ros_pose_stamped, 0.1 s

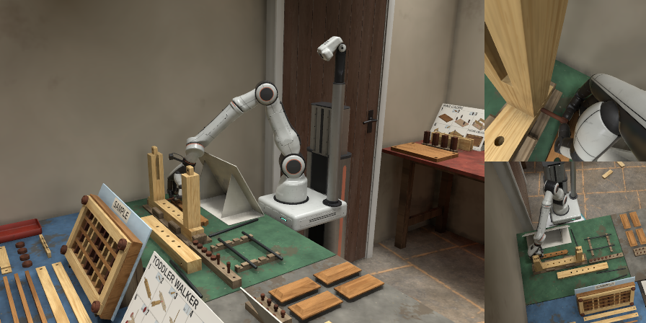R 535 -301 788, 24 26 -93, 5 -96 -26, 0, tips 24 50 154, 26 80 157, 10 64 89, -14 61 79, -31 60 72. Base. Camera 1351 1583 1595, -52 -81 -29, -84 54 0
pose: {position: {x: 0.5347, y: -0.3013, z: 0.7883}, orientation: {x: -0.983, y: -0.007, z: -0.123, w: 0.134}}
gripper: {position: 0.0003}
thumb: {thumb_x: 0.0242, thumb_y: 0.0504, thumb_z: 0.1543}
index: {index_x: 0.0258, index_y: 0.0797, index_z: 0.1568}
middle: {middle_x: 0.0096, middle_y: 0.0644, middle_z: 0.0888}
ring: {ring_x: -0.0141, ring_y: 0.0611, ring_z: 0.0795}
little: {little_x: -0.0313, little_y: 0.0597, little_z: 0.0723}
base: {forward: 0.0000, left: 0.0000, turn_left: 0.000}

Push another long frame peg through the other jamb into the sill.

pose: {position: {x: 0.5401, y: -0.3018, z: 0.7888}, orientation: {x: -0.983, y: -0.006, z: -0.124, w: 0.134}}
gripper: {position: 0.0005}
thumb: {thumb_x: 0.0259, thumb_y: 0.0570, thumb_z: 0.1519}
index: {index_x: 0.0269, index_y: 0.0736, index_z: 0.1537}
middle: {middle_x: 0.0096, middle_y: 0.0639, middle_z: 0.0891}
ring: {ring_x: -0.0145, ring_y: 0.0608, ring_z: 0.0795}
little: {little_x: -0.0308, little_y: 0.0598, little_z: 0.0725}
base: {forward: 0.0001, left: 0.0000, turn_left: 0.000}
